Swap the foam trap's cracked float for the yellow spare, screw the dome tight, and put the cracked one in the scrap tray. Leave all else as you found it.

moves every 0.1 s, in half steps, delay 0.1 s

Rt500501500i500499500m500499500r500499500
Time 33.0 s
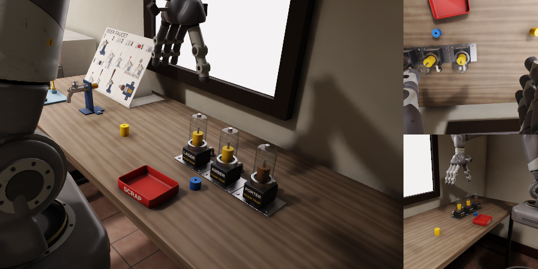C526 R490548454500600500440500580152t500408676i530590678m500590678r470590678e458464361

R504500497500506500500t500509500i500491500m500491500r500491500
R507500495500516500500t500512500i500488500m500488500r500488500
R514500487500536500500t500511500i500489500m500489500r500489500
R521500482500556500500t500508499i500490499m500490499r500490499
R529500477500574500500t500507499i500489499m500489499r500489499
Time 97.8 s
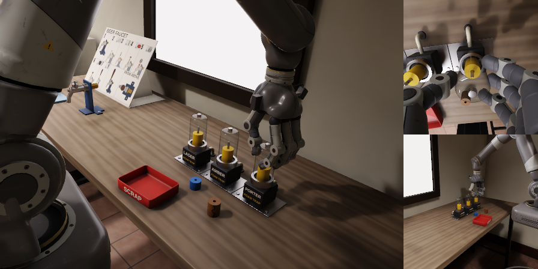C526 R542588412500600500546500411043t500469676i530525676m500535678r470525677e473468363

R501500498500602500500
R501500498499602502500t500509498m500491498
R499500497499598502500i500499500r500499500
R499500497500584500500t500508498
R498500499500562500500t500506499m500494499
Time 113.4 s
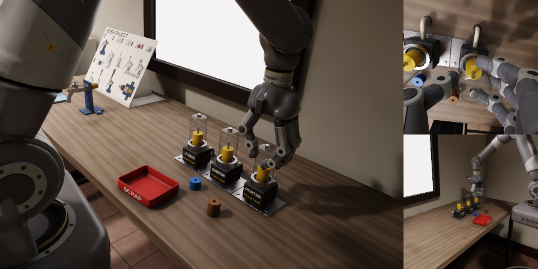C526 R542588412500600500576500435042t500471675i530515674m500536679r470518675e474468362

R500500500500498500500
hold
hold
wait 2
Rt500511497i500501500m500485497r500498499
R501500498499502502500t500501500i500501500m500498500r500499500
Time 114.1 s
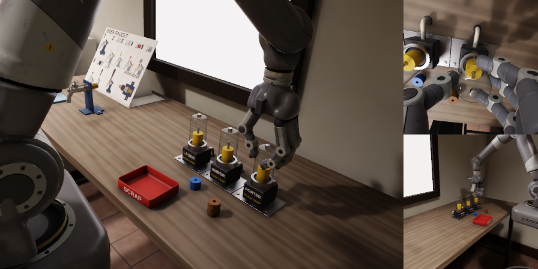C526 R542588412500600500577500436042t500471675i530516675m500536679r470518675e474468362

Rt500499500m500501500r500501500
Rt500497500i500503500m500503500r500503500
Rt500497500i500505501m500504500r500504500
Rt500493500i500514502m500506499r500513501
Rt500486500i500525503m500509499r500520502
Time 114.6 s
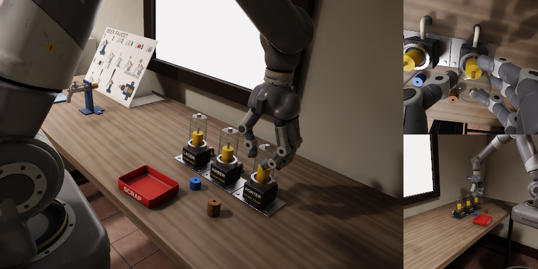C526 R542588412499600500576500435049t500467676i530518675m500540680r470520675e474469362

Rt500489500i500525502m500504499r500520502
Rt500493500i500515501m500499499r500513501
Ri500505501r500506501
R499498502501500498500m500497500
Rm500498500
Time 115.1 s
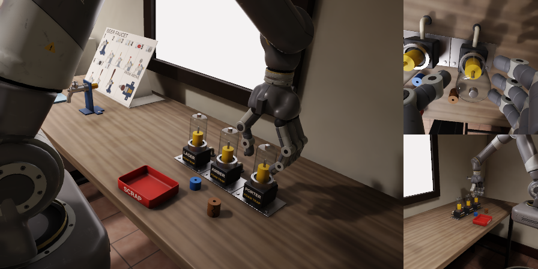C526 R542588412500600500576500435063t500457676i530542678m500543678r470541678e474469362

R498500499
hold
R500500500
R500488500
R500470500
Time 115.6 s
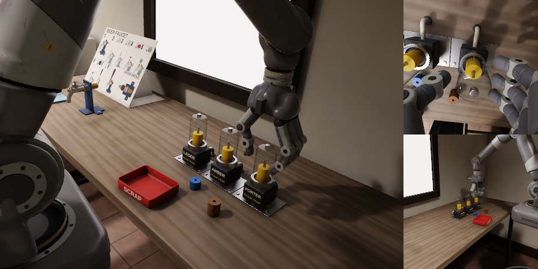C526 R542588412500600500576500435062t500457676i530542678m500542678r470542678e474468361

R495440497
R488414493t500501500i500498500m500498500r500498500
R463432480500498500500t500505500i500495500m500495500r500495500
R433472463499496502500i500495500m500495500
R414510453499496502500t500505500i500495500m500495500r500495500
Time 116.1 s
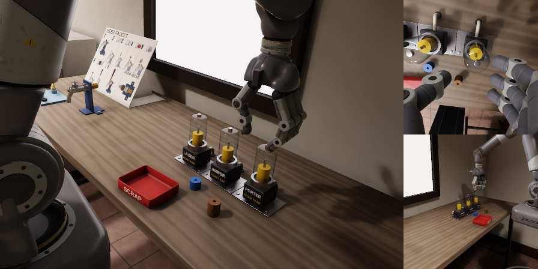C526 R536572409501600501577500436058t500459676i530539678m500540678r470539678e465464355

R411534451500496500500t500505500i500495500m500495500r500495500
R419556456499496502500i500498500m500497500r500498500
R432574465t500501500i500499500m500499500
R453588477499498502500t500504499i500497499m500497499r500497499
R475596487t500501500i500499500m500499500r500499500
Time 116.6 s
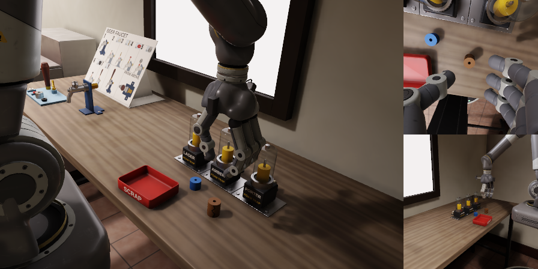C526 R515587397500600500579500438048t500463676i530535678m500535678r470535678e453460346

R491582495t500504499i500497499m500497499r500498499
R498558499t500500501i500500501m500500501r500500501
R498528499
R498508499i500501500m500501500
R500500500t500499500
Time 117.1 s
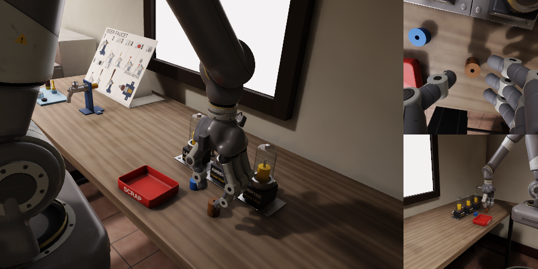C526 R512603396500600500579500439045t500465676i530533679m500533679r470534678e460462352

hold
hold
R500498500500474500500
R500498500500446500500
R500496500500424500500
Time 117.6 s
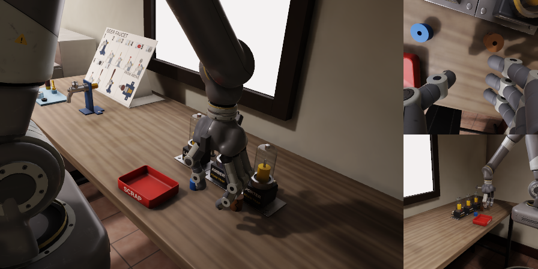C526 R512603396500600500584500445046t500464676i530533678m500534678r470534679e460462352

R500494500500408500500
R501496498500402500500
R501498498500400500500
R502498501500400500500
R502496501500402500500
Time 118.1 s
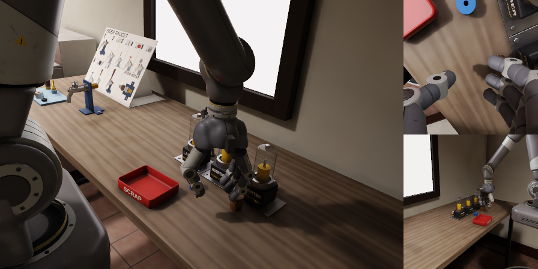C526 R513602396500600500593500537046t500464676i530533678m500534678r470534679e461462351

R504498500499402497500
R508500502499400497500
R513500505497400496500
R523500508497402496500
R528502511498400495500
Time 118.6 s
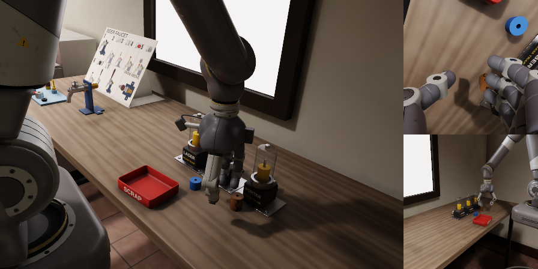C526 R515601397502600500523500597046t500464676i530533678m500534678r470534679e462462350

R534502512500400491500
R536502513503404490500
R537502511505410491500
R534502509504422493500
R526502507505434496500
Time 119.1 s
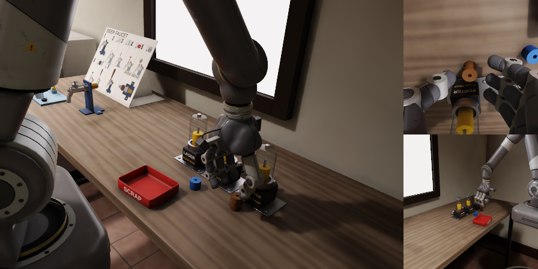C526 R525602400508600506437500578046t500464676i530533678m500534678r470534679e468463349

R515502506504460497500
R506500501501486498500
hold
hold
R500522500
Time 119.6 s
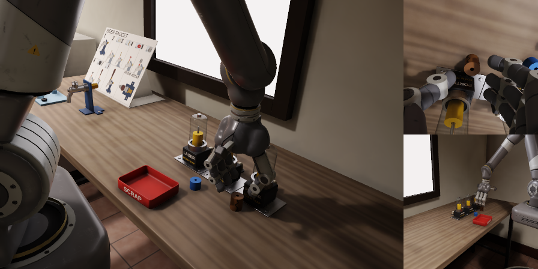C526 R528602401507599509420500560046t500464676i530533678m500534678r470534679e471464347

R497542501t500504500i500496500m500496500r500495499
R496550503t500512500i500489500m500489500r500487499
R499544502t500512500i500489500m500489500r500487500
R500526500t500504500i500498500m500498500r500498500
Rt500504499i500498500m500498500r500499500
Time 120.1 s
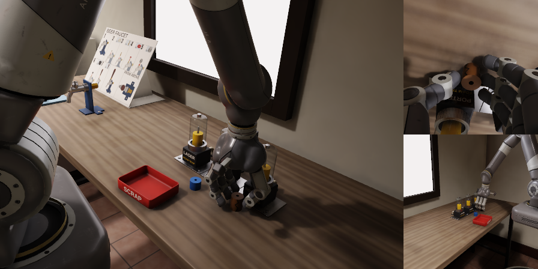C526 R527613402507599509420500560028t500473676i530524678m500525678r470523678e478467350

R498498499t500507498i500497499m500496499r500497499
Rt500510497i500494499m500494499r500494499
Rt500499500i500498500m500501500r500497500
Rt500499500i500501500m500499500r500501500
R500498500t500502500i500501500m500496499r500501500
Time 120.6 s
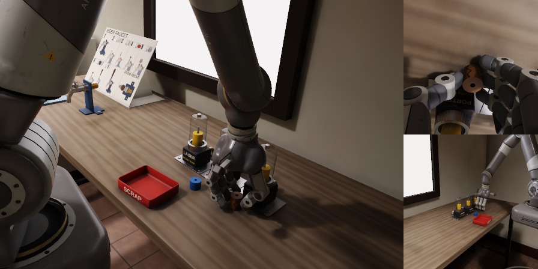C526 R527613402507599509420500560026t500477675i530521677m500526678r470520678e478468351

R496482500t500507498i500499499m500494498r500498499
R485464503i500498500m500495499
R450458512497500501500t500507498i500497500m500494499r500497499
R418462521495502504500
R399470527495504504500m500492498
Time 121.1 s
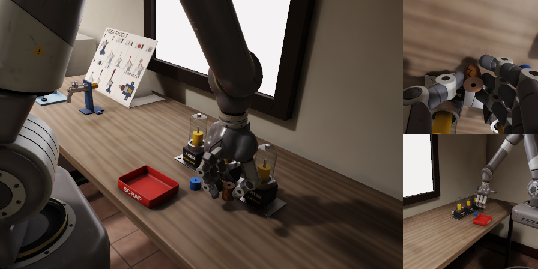C526 R520606403507599508420500561024t500479675i530520677m500526678r470519677e471465349

R393478525494504506500i500499500r500498500
R390482526494502506500i500499500
R389482528494502506500
R392482527494504506500m500491498
R397484526494504506500
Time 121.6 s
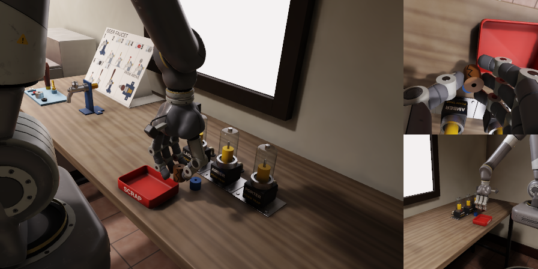C526 R489600410503600503422500563023t500479675i530519677m500526679r470517677e454460348

R420488520495502504500
R448492512497500505500
R477496505
hold
hold
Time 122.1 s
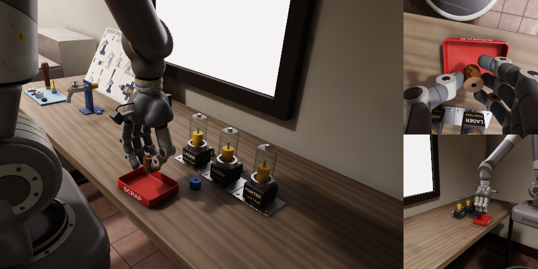C526 R474597414500600500423500564023t500479675i530519677m500526679r470517677e448459347

R500500500
R499504502
R495520504500502500500t500505499i500499500m500490497
R492540507
R493556505
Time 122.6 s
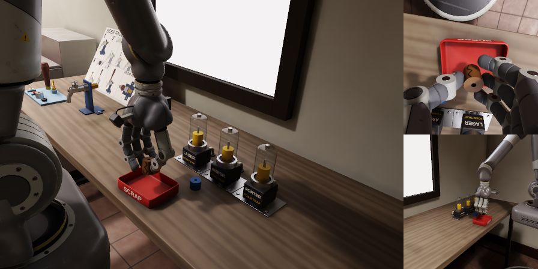C526 R473600414500600500424500565023t500479675i530518677m500525679r470517677e450460349

R496560503
R500546500
R500526500t500505499m500493498r500499500
R500510500t500502500m500497500r500499500
Rt500499500i500501500m500501500r500501500
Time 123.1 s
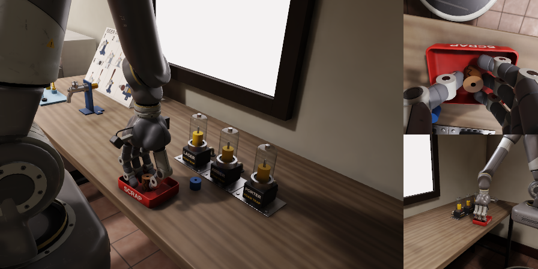C526 R472612415500600500424500565023t500478675i530518677m500525679r470516677e460463358

Rt500498500i500503500m500503500r500503500
Rt500496500i500504500m500504500r500505500
Rt500495500i500505500m500504500r500506500
Rt500492500i500509501m500506500r500510501
Rt500493500i500509501m500502499r500509501
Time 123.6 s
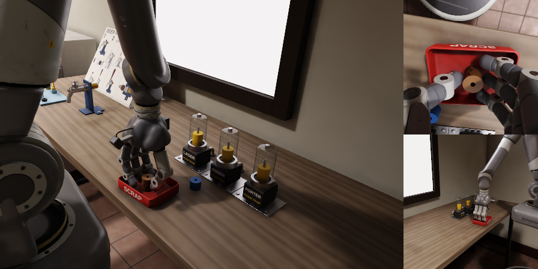C526 R472612415500600500424500565032t500474676i530522677m500530679r470521677e460463358

Rr500507501
Rt500497500r500504501
hold
hold
R500476500t500499500r500501500
R500448500t500496500i500504500m500504500r500505500
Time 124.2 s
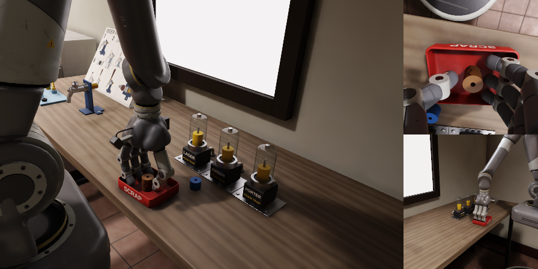C526 R472612415500600500424500565039t500468676i530530678m500531678r470530678e460463358

R501414498t500487500i500513500m500512500r500513500
R501390498t500485500i500515500m500514500r500515500
R500378500
R500380500
R500406500
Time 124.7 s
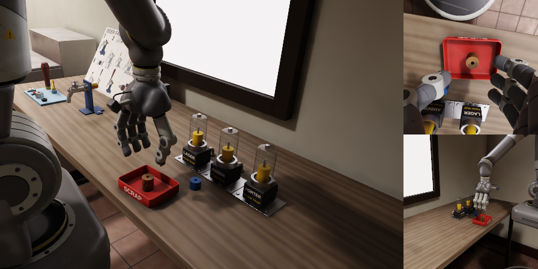C526 R472588415500600501424500565064t500456676i530543678m500543678r470543678e441458342

R500438500
R500470500
hold
R500500500
hold
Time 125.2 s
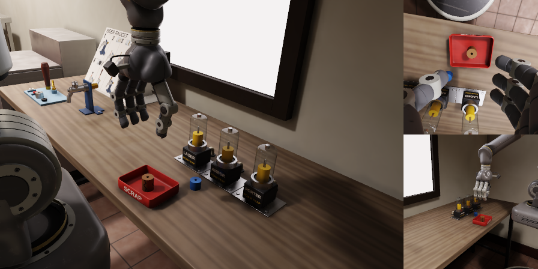C526 R472573415500600501424500565069t500453676i530545678m500545678r470545678e432458336

hold
hold
hold
hold
hold
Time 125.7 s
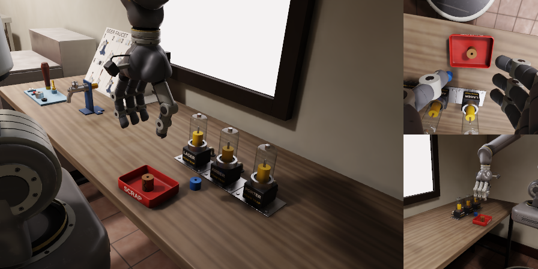C526 R472573415500600500424500565069t500453676i530545678m500545678r470545678e432458336

hold
hold
hold
hold
hold
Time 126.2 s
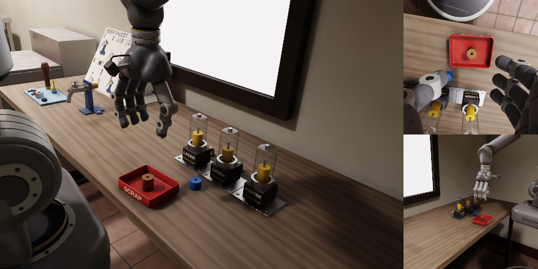C526 R472573415500600500424500565069t500453676i530545678m500545678r470545678e432458336

done
